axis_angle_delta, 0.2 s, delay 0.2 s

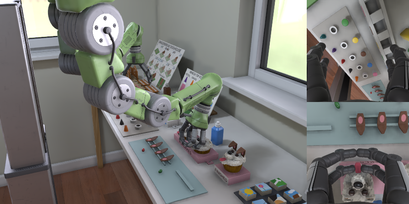R 439 -3 51, -36 0 -93, 1 100 -1, 0, tips 18 -8 130, 18 5 130, -18 13 129, -18 -13 129. L 415 539 167, 0 0 -100, 86 -50 0, 126, tips 18 74 147, 18 -74 147, -18 -74 147, -18 74 147. Base. Camera -33 -890 639, 33 87 -37, 93 -36 -2

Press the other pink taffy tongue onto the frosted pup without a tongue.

right position: 0.0 -0.1 0.1; rotation: -0.32 0.94 0.08 0.2; gripper: 0.4; thumb: 0.0 -0.5 0.1; index: 0.0 0.6 0.0; middle: 0.0 0.1 0.1; ring: 0.0 -0.1 0.1
left position: 0.0 0.0 0.0
base: 0.0 0.0 0.0
